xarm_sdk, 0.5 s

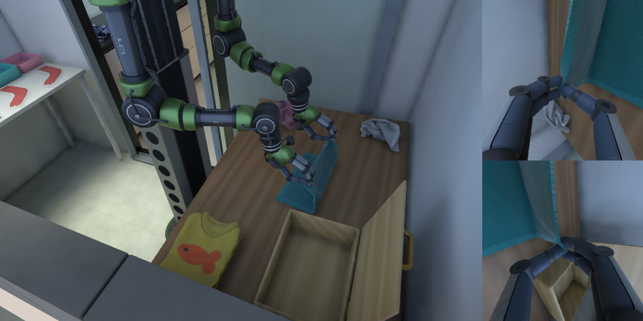R 499 -111 131, 79 0 -62, 62 0 79, 0, tips 0 -5 142, 12 6 144, -12 5 144. L 501 110 131, 79 0 -61, -61 0 -79, 0, tips 0 5 141, 12 -8 144, -12 -9 145. Base. Camera 659 -713 813, -39 61 -69, 87 48 -7
right.set_servo_cartesian([499.2, -111.2, 131.3, 128.1, -0.1, 89.9])
right.set_gripper_position(0)
right.move_thumb(0.0, -5.1, 141.9)
right.move_index(11.5, 5.6, 144.4)
right.move_middle(-11.5, 5.0, 144.4)
left.set_servo_cartesian([501.0, 110.2, 131.0, -127.8, 0.0, -90.2])
left.set_gripper_position(0)
left.move_thumb(0.0, 5.1, 140.9)
left.move_index(11.5, -7.7, 144.2)
left.move_middle(-11.5, -9.0, 144.9)
base.move(0.0, 0.0, 0.0)

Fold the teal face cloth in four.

right.set_servo_cartesian([471.1, -108.6, 111.9, 128.1, -0.1, 90.0])
right.move_thumb(0.0, 11.6, 132.3)
right.move_index(11.5, -7.8, 138.2)
right.move_middle(-11.5, -8.1, 138.1)
left.set_servo_cartesian([475.0, 112.8, 111.7, -127.9, 0.0, -90.2])
left.move_thumb(0.0, -9.5, 133.0)
left.move_index(11.5, 5.2, 138.2)
left.move_middle(-11.5, 6.2, 137.7)
base.move(-0.1, 0.0, 0.0)
